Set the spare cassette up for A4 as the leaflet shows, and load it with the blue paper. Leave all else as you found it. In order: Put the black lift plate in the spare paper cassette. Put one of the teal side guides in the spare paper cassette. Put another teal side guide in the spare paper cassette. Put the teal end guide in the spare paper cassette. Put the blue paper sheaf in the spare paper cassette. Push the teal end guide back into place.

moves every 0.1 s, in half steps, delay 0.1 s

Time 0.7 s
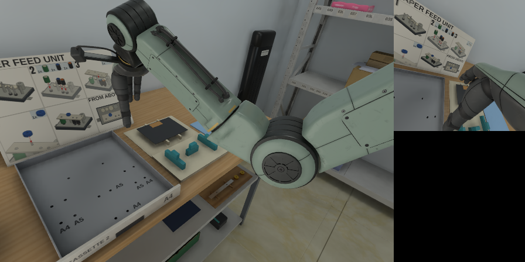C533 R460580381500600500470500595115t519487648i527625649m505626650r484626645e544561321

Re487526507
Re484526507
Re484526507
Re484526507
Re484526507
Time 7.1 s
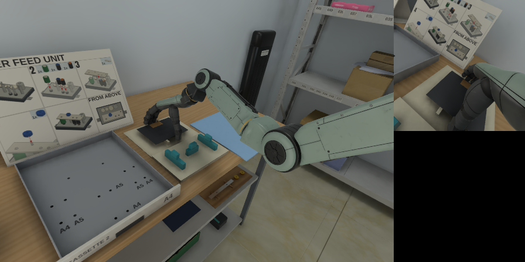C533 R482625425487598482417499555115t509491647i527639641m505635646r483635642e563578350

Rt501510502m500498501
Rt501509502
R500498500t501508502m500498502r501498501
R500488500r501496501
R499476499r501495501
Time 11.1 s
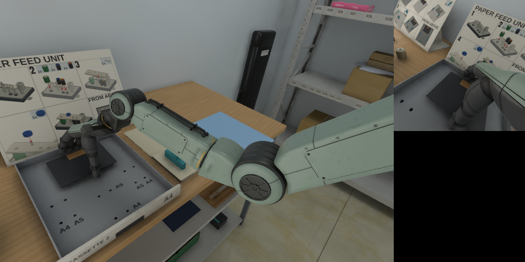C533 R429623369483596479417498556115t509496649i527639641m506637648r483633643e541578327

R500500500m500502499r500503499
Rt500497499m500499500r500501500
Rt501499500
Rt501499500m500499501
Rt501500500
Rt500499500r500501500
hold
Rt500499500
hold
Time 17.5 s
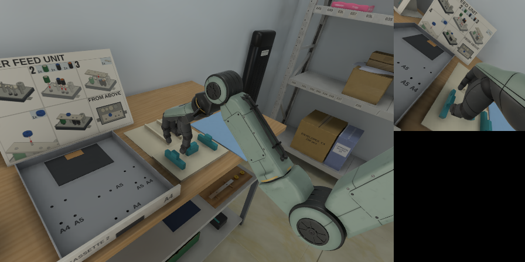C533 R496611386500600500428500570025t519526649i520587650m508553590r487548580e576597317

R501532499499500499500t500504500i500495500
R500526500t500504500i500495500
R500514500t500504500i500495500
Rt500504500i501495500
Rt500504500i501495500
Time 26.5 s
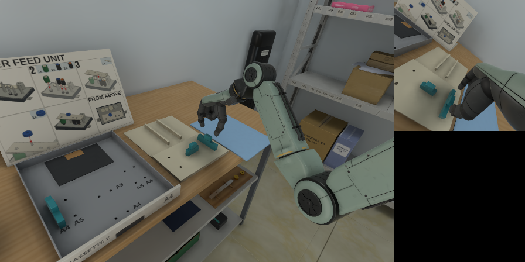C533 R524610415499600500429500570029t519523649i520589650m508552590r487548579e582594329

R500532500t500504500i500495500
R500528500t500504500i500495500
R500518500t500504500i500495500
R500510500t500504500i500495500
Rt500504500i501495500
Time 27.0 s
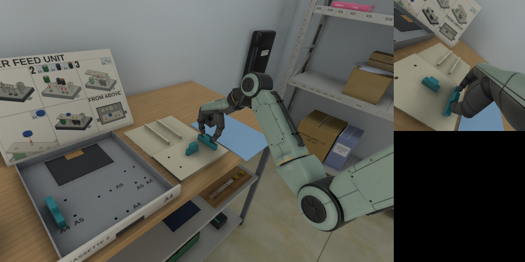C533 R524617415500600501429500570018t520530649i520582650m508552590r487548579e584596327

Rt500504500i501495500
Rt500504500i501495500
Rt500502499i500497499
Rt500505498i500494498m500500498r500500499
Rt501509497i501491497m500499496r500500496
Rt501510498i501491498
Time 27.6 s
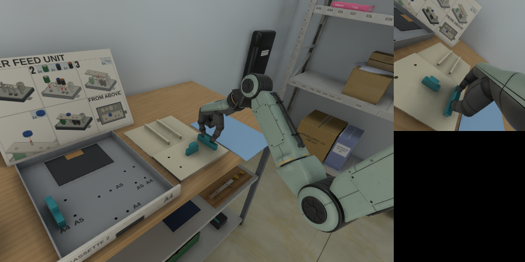C533 R524617415500600501429500570013t520533648i521577650m508552589r487548579e584596326

R500498500m500500496r500500496
R500486500m500500496r500500497
R499470499m500500496r500500497
R491448492m500500496r500500497
R480432483m500500496r500501497
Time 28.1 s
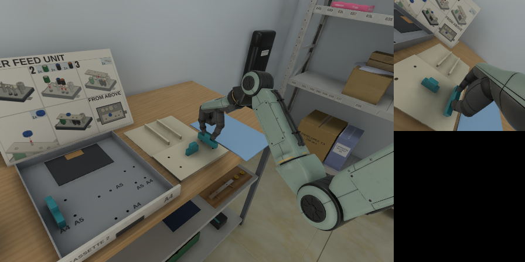C533 R524614415500600501429499570011t520534648i521577650m508552583r487548573e583595327

R455440466499500499500
R435460449m500500496r500501497
R422480440
R418492435
R419498434m500502499r499502499
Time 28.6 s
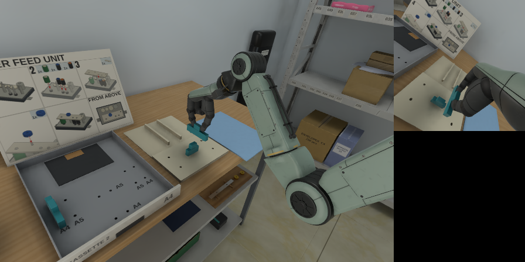C533 R511601404501600500429500570011t520534648i521577650m508552577r487550569e576593328

R421500435
R419500437
R418500435
R419500434
R422502437
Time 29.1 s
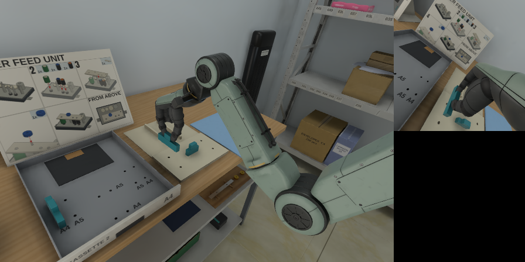C533 R488601385501600500429500570012t520534648i521577650m508554576r486552568e567593322

R430502445
R442506454
R463514472
R484522487
R499528496
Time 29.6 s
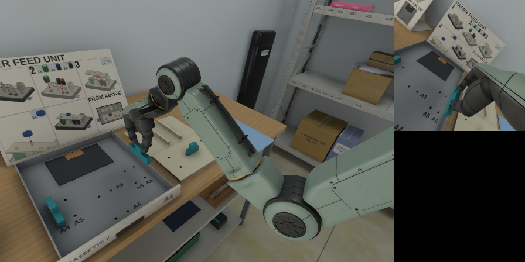C533 R471603372501600500429500570012t520534648i521577650m508554576r486552568e559591318

R500526500
R501516501499500501500
hold
R500502500
hold
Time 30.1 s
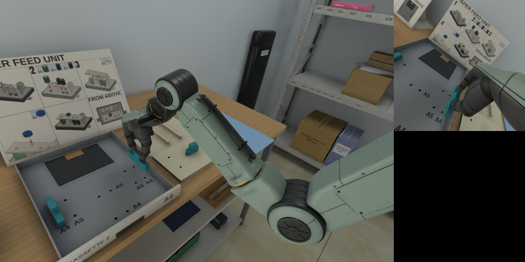C533 R470608371500600500429501570012t520534648i521577650m508554576r486552568e561592317

R501502499
R501508499501500501500
R500518500
R500528500503502500500
R503532500
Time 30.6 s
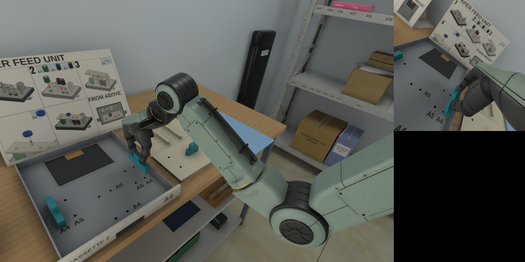C533 R470611371500600500429500570012t520534648i521577650m508554576r486552568e563593315

R503528500
R501518501
R500512500501500501500
R500510500
R500506500
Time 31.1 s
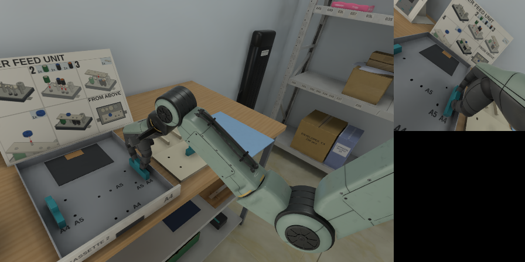C533 R471617371500600501429499571012t520534648i521577650m508554576r486552568e565594314

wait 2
R500500500t500504499i501495499
Rt500501500i500500501
R500498500t500499500i500501500
Rt500499500
Rt500499500i500500499
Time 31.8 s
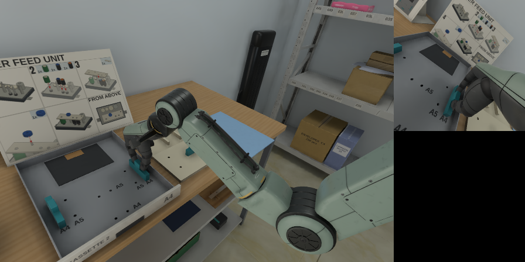C533 R471618371500600502429499571014t519533649i521578651m508554576r486552568e565594314

R500498500t500499500i500501500
R500488500t500496500i499504500
R501474501
R510456507t500498500i499503500m500500502r500499503
R524446518m500498508r500499506
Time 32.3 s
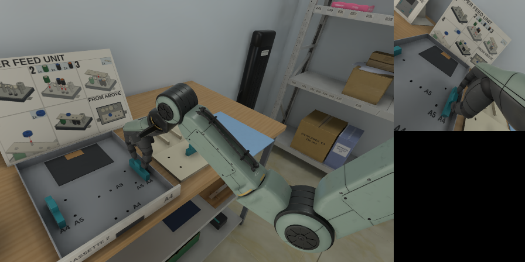C533 R472612372499600502429498571020t519529649i520582650m508554576r486551568e564593315

R550454535499500499500m500498509r500499506
R571470551m500499508r500499506
R581486558499498499500m499501504r501499505
R584496560m500500503r501498505
R585502562m500500503
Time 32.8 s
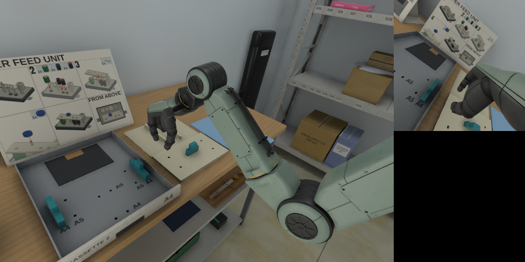C533 R490605385500600501429499570019t519529649i520583650m508552587r487549578e570594320

R584504560499500499500
R578510558
R570516552499498499500m500500501
R547520532
R521520515
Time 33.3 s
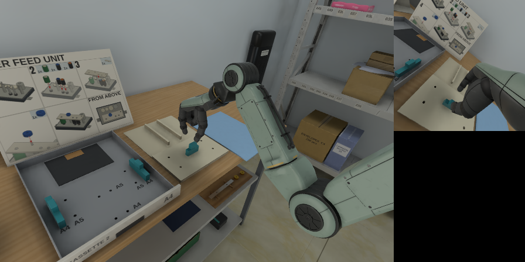C533 R509607399500600500428500569019t519529649i520583650m508552589r487548579e577595323

R507514504
hold
hold
hold
R501508501t500503500i501495500
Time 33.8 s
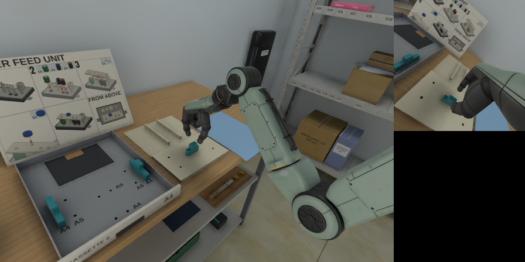C533 R511610400500600500428500569019t519529649i520583650m508552589r487548579e579596323

R501516501t500505500i501493500
R500526500500502500500i501493500
R499530501t500504500i501493500
R500526500t500504500i501493500
R501518499t500504500i501493500
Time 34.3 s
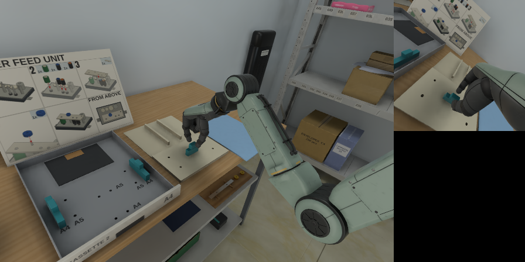C533 R511615400500600500428500570009t520535649i521574651m508552589r487548579e580597321

R500510500t500504500i501493500
Rt500504500i501493500
Rt500501500i500497499
Rt500504499i500494498m500500499r500500499
Rt501508497i501491496m500500497r500500497
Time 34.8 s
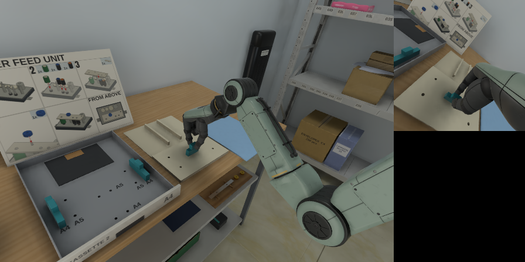C533 R511617400500600500428500570004t519537649i522567651m508552589r487548579e581597320

Rt501511497i502490496m500500496r500500496
Rm500500496
Rt501511497i502489496m500500496r500500496
R500498500m500500496
R500486500m500500496r500500497
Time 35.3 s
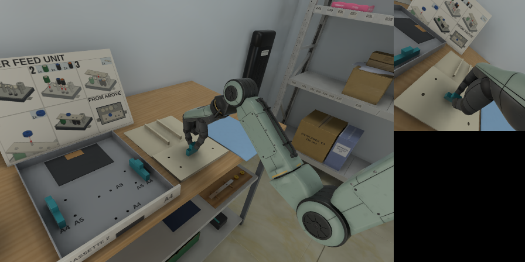C533 R511617400500600500428500570002t519539648i522567650m508552584r487548574e581597320

R499470499m500500496r500501497
R494448492
R487434479m500500496r500501497
R470442453500500500500
R454460430m500501498r500501498
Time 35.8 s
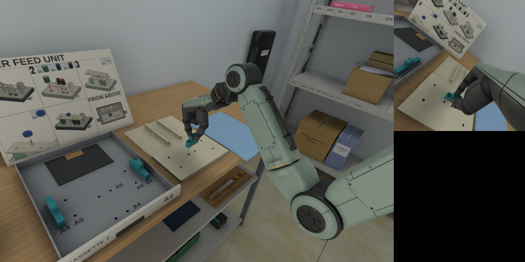C533 R508605397500600500429500570002t519539648i522567650m508552578r487549570e578596323

R447480417
R444492414m500502499r499502499
R444498414
R444500414
R444500414
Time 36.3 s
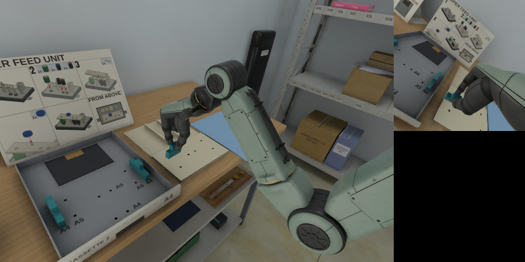C533 R494601374500600501429500570003t519539648i522567650m508554576r486551568e573596316

R444500414
R444500414
R446500413
R446500413
R447502417
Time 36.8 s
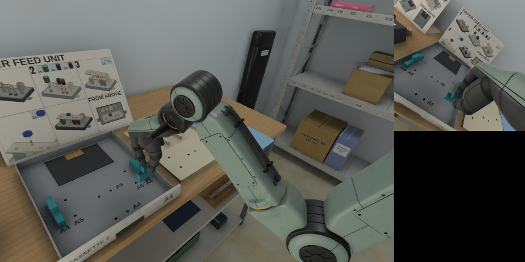C533 R477601347500600501429500570003t519539648i522567650m508554576r486551568e566596306

R452504427
R460506441
R477514463
R491522486
R499528496
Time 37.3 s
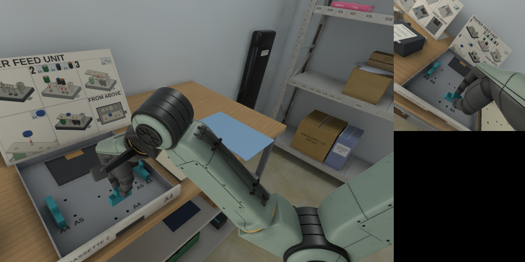C533 R468604333501600501429500570003t519539648i522567650m508554576r486551568e562595302

R500528500
R500516500
hold
R500500500
hold
R501502501
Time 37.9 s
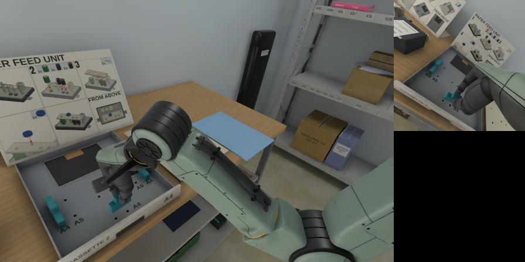C533 R468609333500600500428500570003t519539648i522567650m508554576r486551568e565596302

R500508500500502500500
R499518501500504497500t503510498r500500499
R499528501499506496500
R499532501499508496500
R499526501
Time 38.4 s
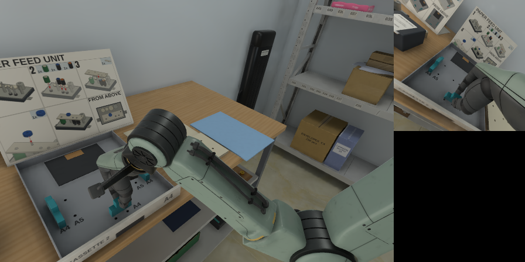C533 R468614334503600499432502573003t520539649i522567650m508554576r486551567e565596301

R499518501
R500514500
R501512499
hold
hold
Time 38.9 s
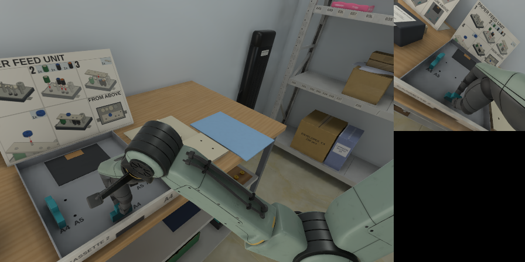C533 R468618334503600499432503573003t520539649i522567650m508554576r486551567e567596301

R500500500
hold
Rt501508498i501492498
R500498500t500503499i500497499
Rt500499500i500500499
R500498500i500501500
